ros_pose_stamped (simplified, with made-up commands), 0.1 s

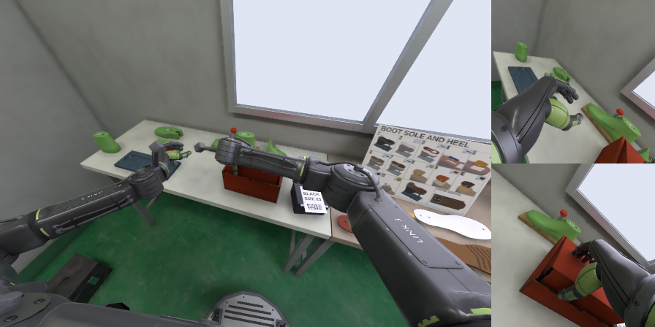R 570 105 149, 19 -3 -98, 98 -10 19, 84, tips 16 -4 124, 21 96 125, 4 96 125, -13 91 122, -27 90 109. L 548 314 204, 80 -41 -43, -49 -86 -10, 30, tips 15 -24 125, 24 -70 125, 7 -69 125, -10 -40 66, -22 -39 59. Base. Camera 103 14 609, 70 10 -70, 14 -99 0
right_pose: {position: {x: 0.5698, y: 0.1045, z: 0.1493}, orientation: {x: 0.738, y: 0.668, z: 0.060, w: 0.073}}
right_gripper: {position: 0.0844}
right_thumb: {thumb_x: 0.0158, thumb_y: -0.0035, thumb_z: 0.1243}
right_index: {index_x: 0.0212, index_y: 0.0958, index_z: 0.1250}
right_middle: {middle_x: 0.0039, middle_y: 0.0960, middle_z: 0.1254}
right_ring: {ring_x: -0.0129, ring_y: 0.0906, ring_z: 0.1217}
right_little: {little_x: -0.0275, little_y: 0.0903, little_z: 0.1089}
left_pose: {position: {x: 0.5478, y: 0.3145, z: 0.2040}, orientation: {x: 0.809, y: -0.242, z: 0.527, w: 0.097}}
left_gripper: {position: 0.0303}
left_thumb: {thumb_x: 0.0151, thumb_y: -0.0239, thumb_z: 0.1245}
left_index: {index_x: 0.0239, index_y: -0.0696, index_z: 0.1254}
left_middle: {middle_x: 0.0066, middle_y: -0.0688, middle_z: 0.1254}
left_ring: {ring_x: -0.0098, ring_y: -0.0403, ring_z: 0.0663}
left_little: {little_x: -0.0216, little_y: -0.0395, little_z: 0.0593}
base: {forward: 0.0000, left: 0.0000, turn_left: 0.000}

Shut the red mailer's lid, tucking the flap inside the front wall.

right_pose: {position: {x: 0.5677, y: 0.1053, z: 0.1492}, orientation: {x: 0.742, y: 0.670, z: 0.017, w: 0.019}}
right_gripper: {position: 0.0827}
right_thumb: {thumb_x: 0.0156, thumb_y: -0.0022, thumb_z: 0.1245}
right_index: {index_x: 0.0212, index_y: 0.0953, index_z: 0.1251}
right_middle: {middle_x: 0.0039, middle_y: 0.0943, middle_z: 0.1260}
right_ring: {ring_x: -0.0128, ring_y: 0.0903, ring_z: 0.1217}
right_little: {little_x: -0.0273, little_y: 0.0903, little_z: 0.1091}
left_pose: {position: {x: 0.5480, y: 0.3145, z: 0.2040}, orientation: {x: 0.809, y: -0.242, z: 0.526, w: 0.098}}
left_gripper: {position: 0.0310}
left_thumb: {thumb_x: 0.0152, thumb_y: -0.0236, thumb_z: 0.1247}
left_index: {index_x: 0.0234, index_y: -0.0698, index_z: 0.1258}
left_middle: {middle_x: 0.0066, middle_y: -0.0687, middle_z: 0.1251}
left_ring: {ring_x: -0.0098, ring_y: -0.0404, ring_z: 0.0660}
left_little: {little_x: -0.0215, little_y: -0.0395, little_z: 0.0591}
